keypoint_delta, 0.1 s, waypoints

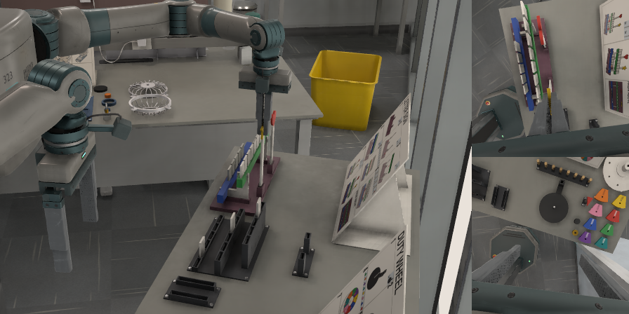R -245 588 841, 0 100 0, -9 0 -100, 128. L 85 708 1524, 0 100 1, 97 0 -25, 5. Base. Camera 921, 1 46 89, 100 -2 0

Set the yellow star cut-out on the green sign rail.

R500500499500501501500500501 L500529501495500498504500496 B500500500
